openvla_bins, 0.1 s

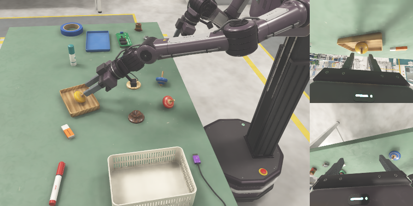R 94 -257 1276, -42 71 57, 7 65 -76, 110. L -245 -54 1058, -83 46 32, 7 66 -75, 44. Camera 727, 5 -76 -65

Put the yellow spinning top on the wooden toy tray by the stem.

128 128 128 128 128 128 255 132 118 120 128 128 128 101
